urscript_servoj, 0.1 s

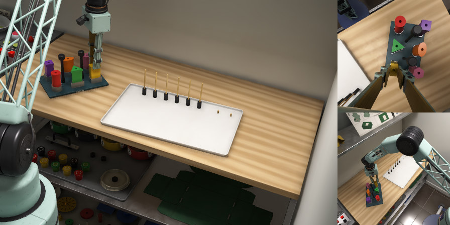R joints -14 47 86 3 48 -131, 868 225 960, -4 3 -100, 60 80 0, 26. Torso joints 152. Base. Camera -691 -732 1987, 76 29 -57, 40 -91 7
servoj([-0.2487, 0.8225, 1.5082, 0.0490, 0.8424, -2.2802])
rq_move(217)
set_torso([0.152])
set_base([0.000, 0.000, 0.0000])

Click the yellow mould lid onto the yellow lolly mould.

servoj([-0.2485, 0.8354, 1.5144, 0.0506, 0.8219, -2.2819])
rq_move(255)
set_base([0.000, 0.000, 0.0001])
